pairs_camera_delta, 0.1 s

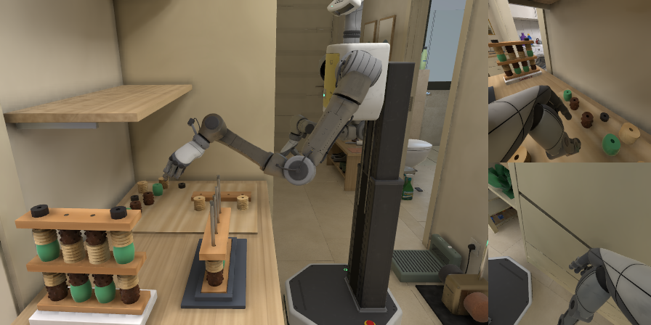R 255 27 1696, 39 88 29, -92 37 12, 104, tips 9 -10 133, 25 112 135, 7 113 135, -11 113 131. L -260 44 1176, -46 72 52, 45 -31 83, 24, tips 14 -23 134, 16 -78 135, 7 -47 80, -11 -44 71. Base. Camera 1400, -1 -95 -31

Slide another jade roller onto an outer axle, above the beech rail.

R: position x=+0 y=+0 z=+0 index index_x=+0 index_y=+0 index_z=+0 middle middle_x=+0 middle_y=+0 middle_z=+0 ring ring_x=+0 ring_y=+0 ring_z=+0 | L: position x=-36 y=-3 z=+41 rotation rx=+0.3 ry=+1.2 rz=+1.0 grip=-1 thumb thumb_x=+0 thumb_y=+0 thumb_z=+0 index index_x=+0 index_y=+0 index_z=+0 middle middle_x=+0 middle_y=+0 middle_z=+0 ring ring_x=-1 ring_y=+0 ring_z=+0 | base forward=+0 left=+0 turn_left=+0.0
